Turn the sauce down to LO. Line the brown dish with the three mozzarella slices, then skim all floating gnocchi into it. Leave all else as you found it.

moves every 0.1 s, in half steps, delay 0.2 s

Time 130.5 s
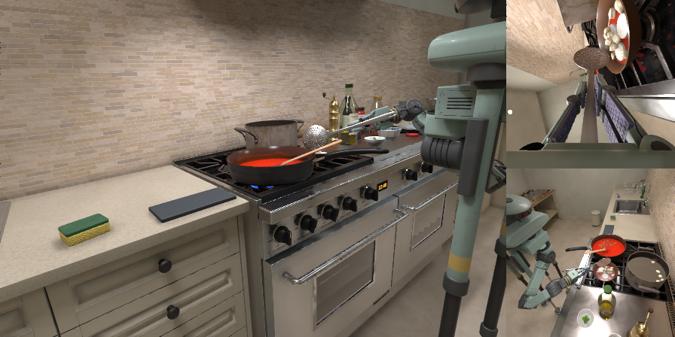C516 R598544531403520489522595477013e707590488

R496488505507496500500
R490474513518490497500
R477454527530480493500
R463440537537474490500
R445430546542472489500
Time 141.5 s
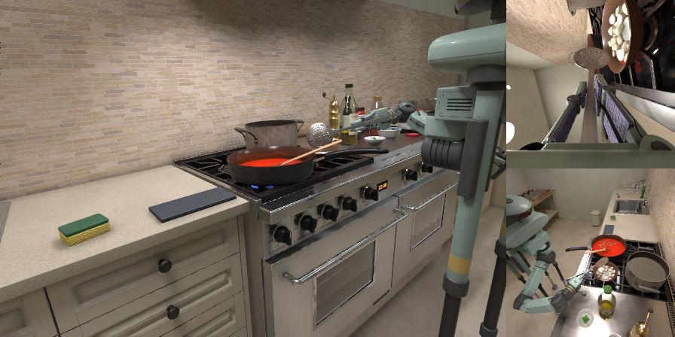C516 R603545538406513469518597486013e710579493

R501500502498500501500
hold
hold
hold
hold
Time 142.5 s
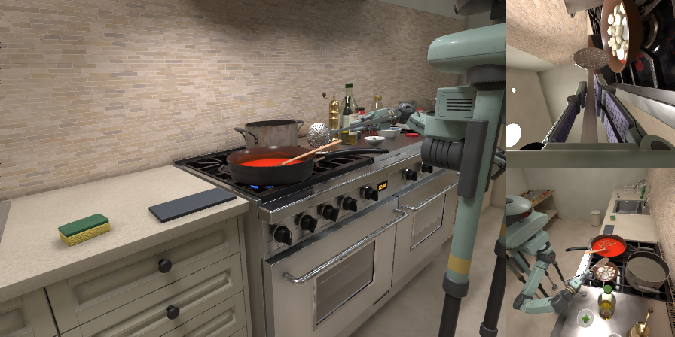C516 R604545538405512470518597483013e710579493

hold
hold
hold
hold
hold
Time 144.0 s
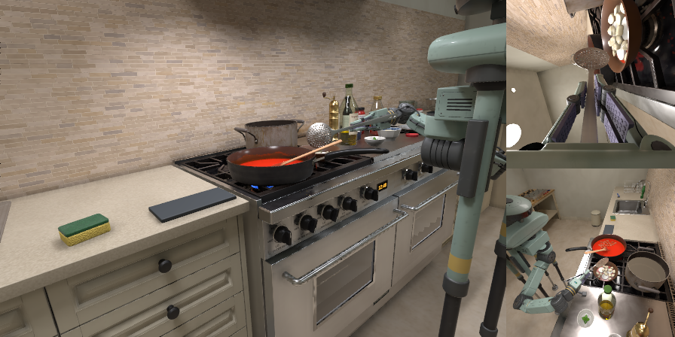C516 R604545538405512470518597483013e710579493

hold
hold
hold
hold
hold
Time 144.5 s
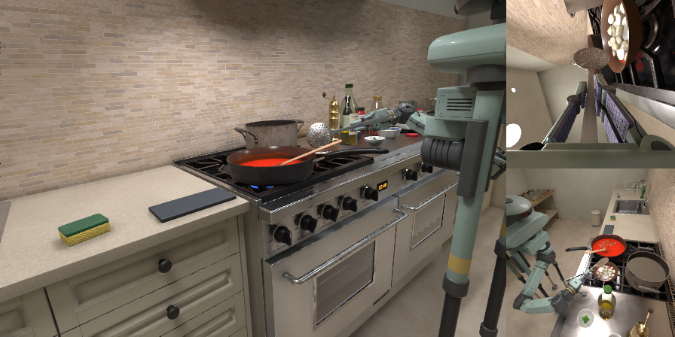C516 R604545538405512470518597483013e710579493

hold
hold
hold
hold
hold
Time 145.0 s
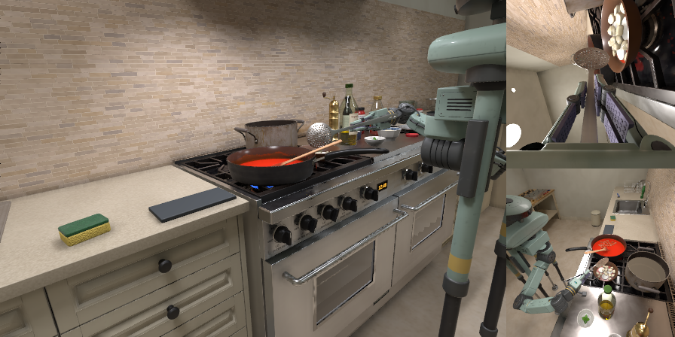C516 R604545538405512470518597483013e710579493

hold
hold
R500496500500500500500
R498484501506500495500
R496468505517500490500
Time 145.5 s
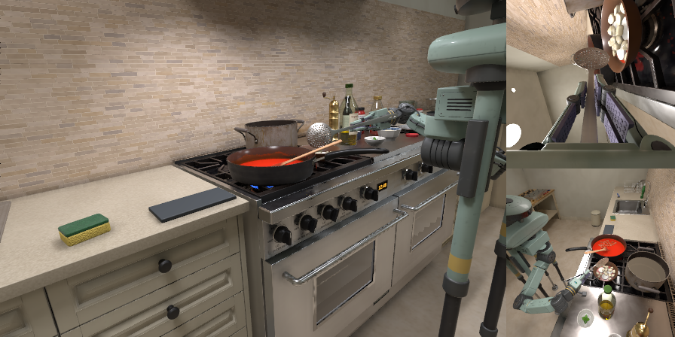C516 R604545538406512470518597483013e710579493

R490444510532498479500
R484424515543498471500
R477414522552498466500
R471412534558500464500
R462420546557500463500
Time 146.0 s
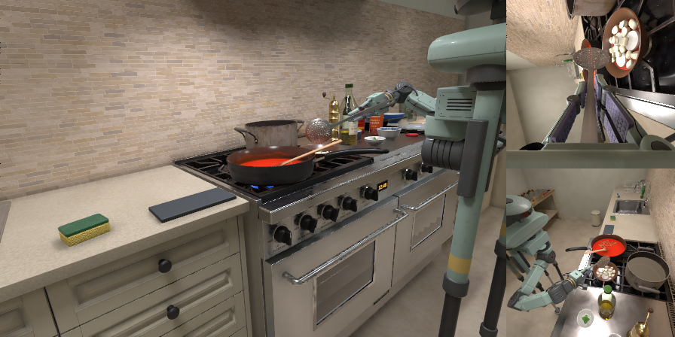C516 R601532541410536475536593507013e710562500

R456426555557498463500
R451434559557498463500
R450440560558498464500
R448454561557498466500e418416524
R448468564552500466500e411460541
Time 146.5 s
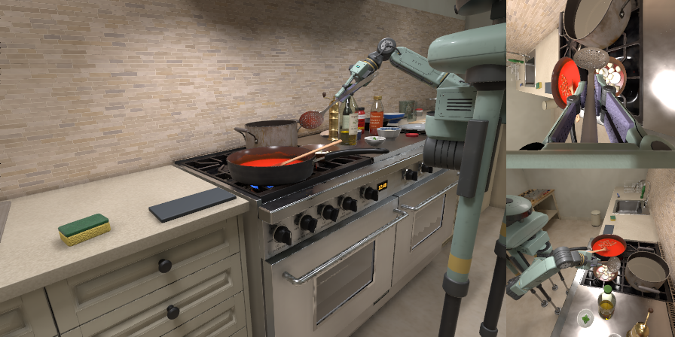C516 R591512553430571501563560549013e696524509

R444482569547500470500e406490555
R440494574543500473500e408506553
R442504576541498475500e417500539
R441510578541498475500e419500532
R443512577541500475500e423508530
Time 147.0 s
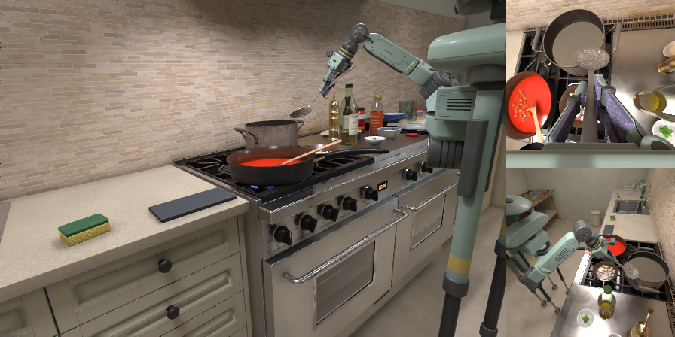C516 R576506570452581534573515567013e672512519

R441516578539500476500e421512528
R446522575537498475500e435514520
R452520570535498477500e440520520
R465518553527500483500e456518515
R476514535517500490500e474512509
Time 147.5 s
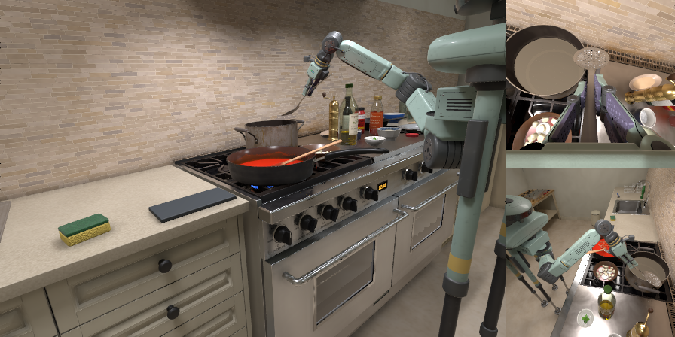C516 R562509589470574560571476566013e652512525

R489510518509500496500
R497506510
R498504504
hold
R500502500502498499500
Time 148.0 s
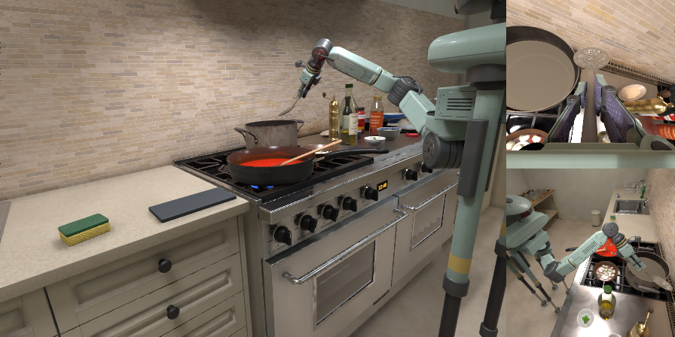C516 R557511596475569568569464563013e645515527

hold
R500500500
R501500502501502502500
R508502504502506506500
R517506510503512510500
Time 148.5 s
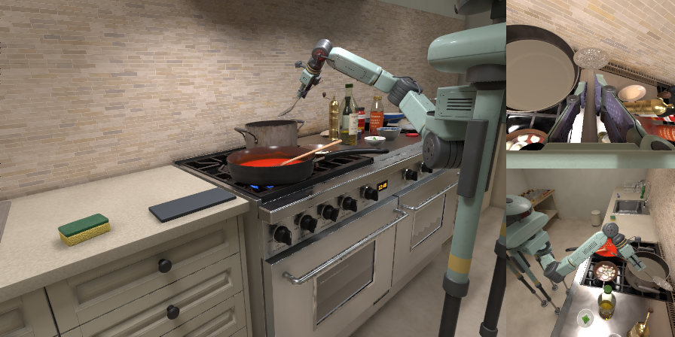C516 R557511596475569568568463563013e646515527

R531514519504520519500
R543522528505528526500
R546534528507534532500
R541548522508538531500
R530566513512536526500
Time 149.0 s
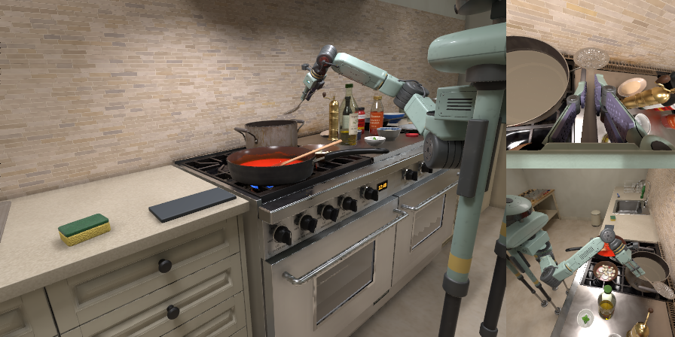C516 R564514600477563574583473549013e652518528

R522576509513532525500
R519586509514522522500
R520584507511506519500
R524584509512490516500
R526582511512482513500
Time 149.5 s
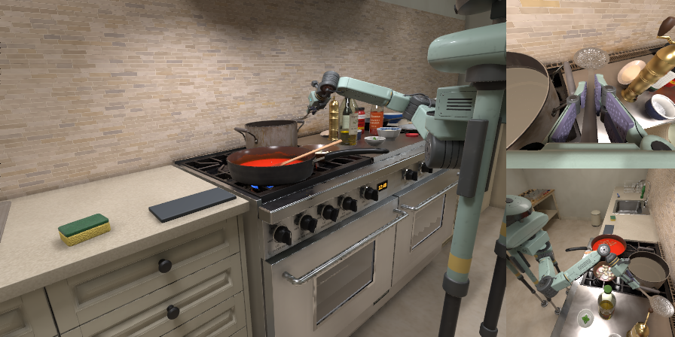C516 R571533604485549586597490523013e662531530

R526582511511478512500
R526582511511476512500
R524576509510478510500
R523572508509480508500
R516558505508486507500
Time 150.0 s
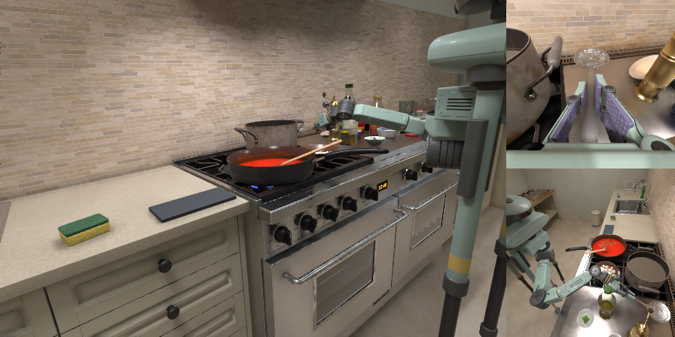C516 R578555606464538585592499539013e680553525

R510544503505492504500
R503534500
R500522500
R500514500501500502500e505504496
R500508500e503502498
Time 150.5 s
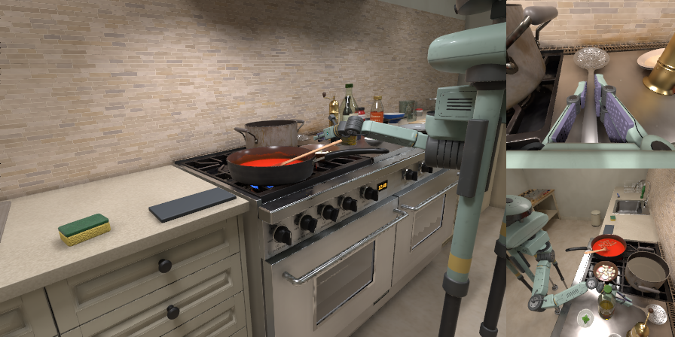C516 R581567607455532583588500548013e688568519

hold
hold
hold
R501500502499500498520
hold
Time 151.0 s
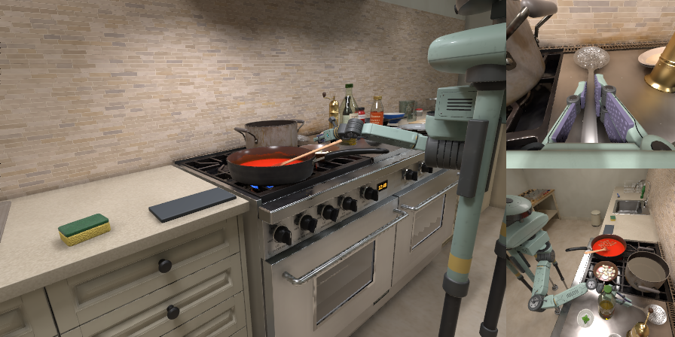C516 R581569607455531584588501548013e688570518

hold
hold
hold
hold
R500498500
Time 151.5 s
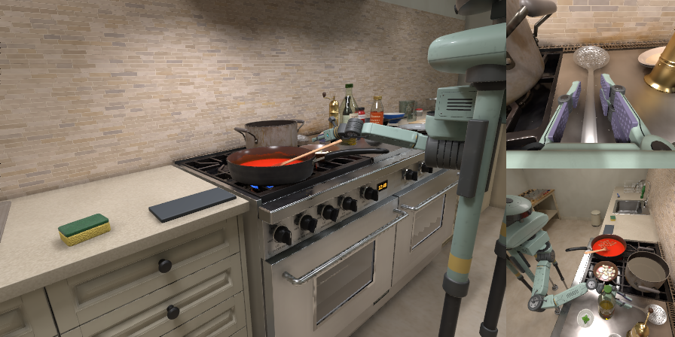C516 R581569607455532583588500548033e688569518

R500490500
R500476497497500500500
R500460493496500498500
R499446481491500494500
R498436467486498491500
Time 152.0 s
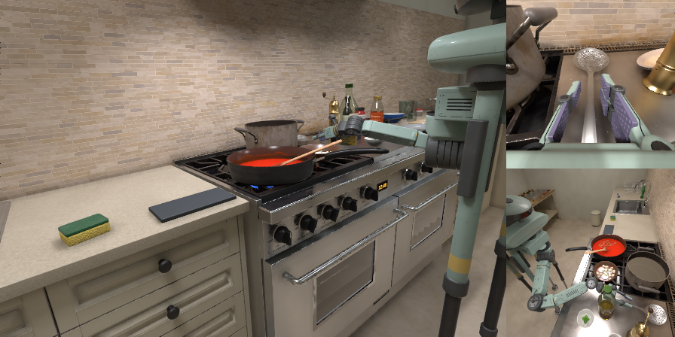C516 R581565607455533583588501547033e688567519

R496436444482496489540
R493442420480494487540e509416496
R493450403480490487540e510422490
R493454390480490487540
R494458388479490488540
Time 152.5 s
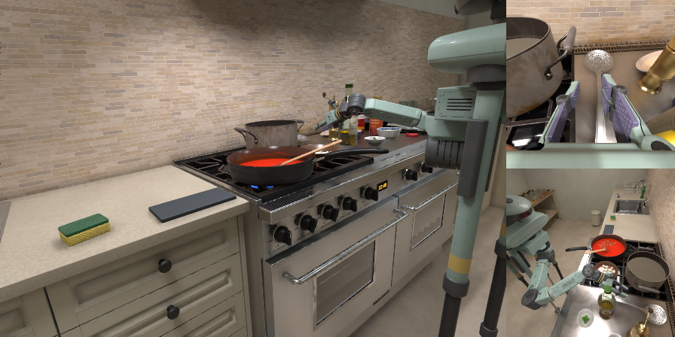C516 R580550593456547576586499550040e689550520

R493458383478488487540
R494460388479488485540
R493462393480490487540
R495468412484492489500
R496480441488494494500
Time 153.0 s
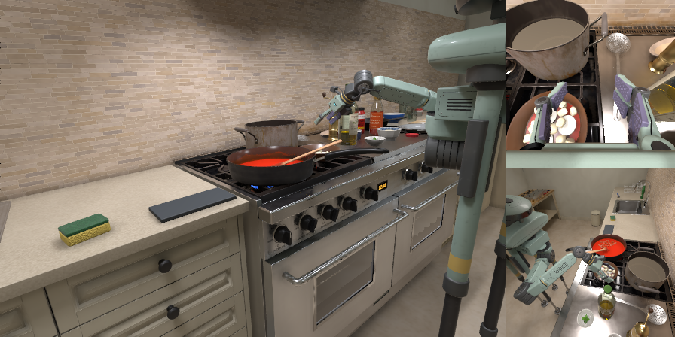C516 R578539564456564562581499559083e690534517

R499488468493496498500
R499494486
R498498494497498500500
hold
hold
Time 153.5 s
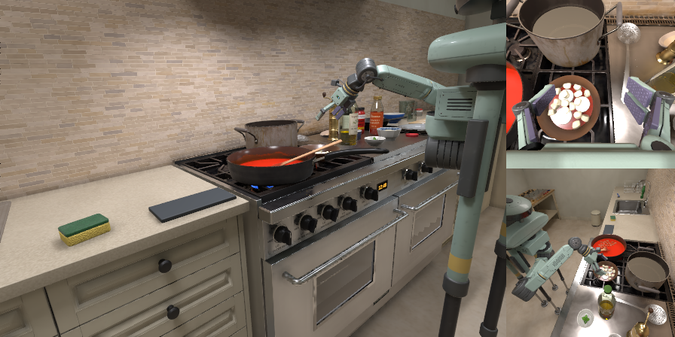C516 R578535553456570556579500562110e688527516

hold
hold
hold
hold
hold
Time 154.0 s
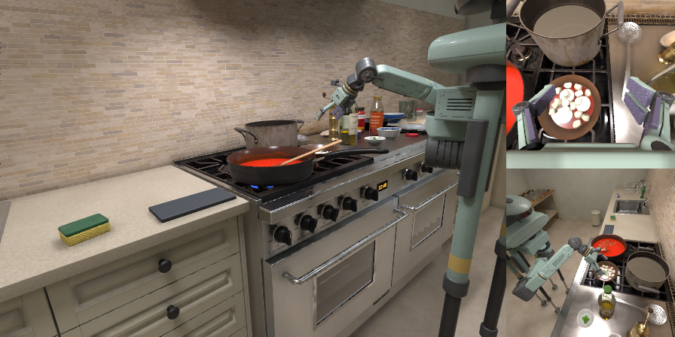C516 R577535553456571555578500562110e688527516

hold
hold
hold
hold
hold
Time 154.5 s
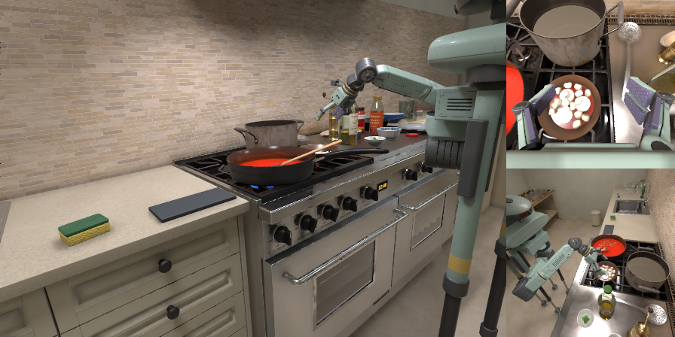C516 R577535553456571555578500562110e688527516

hold
hold
hold
hold
hold
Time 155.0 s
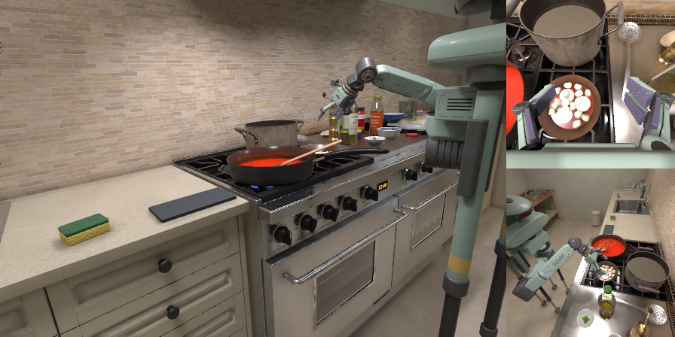C516 R577535553456571555578500562110e688527516

done
